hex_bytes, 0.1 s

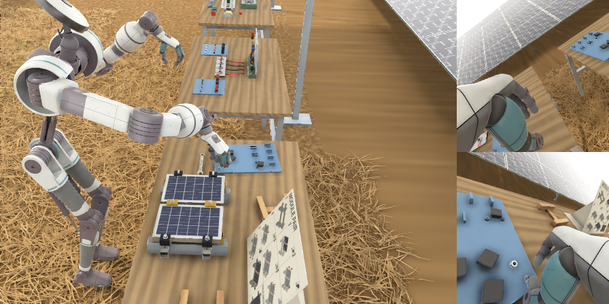R -14 1197 1646, 0 100 0, 71 0 -71, 11, tips 24 36 133, 26 80 136, 9 54 93. L -298 942 2273, 0 100 1, -100 0 3, 40, tips 21 -28 153, 33 -89 155, 9 -88 155. Base. Camera 1232, 1 56 83, 100 -2 0

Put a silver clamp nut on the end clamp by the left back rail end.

80980285F800800800E93800800800800800800800800800800800800800800800AA7800800800800800800800800800800800800
